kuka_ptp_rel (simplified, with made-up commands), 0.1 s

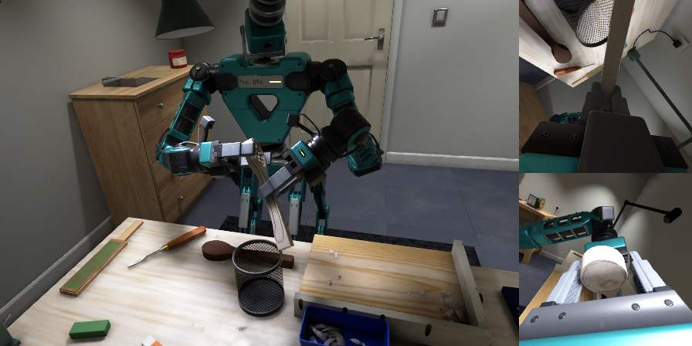R joints 51 9 -44 78 -55 43 -112, 523 125 304, 7 98 19, 76 -17 63, 71. L joints 49 23 -9 85 72 -93 89, 578 163 245, 34 -73 -60, 76 -17 63, 19. Torso joints 143. Camera 1149 351 608, -83 -30 -47, -30 95 -8

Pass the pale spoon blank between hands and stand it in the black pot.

R: GRIP(35.9)
L: GRIP(0.4)
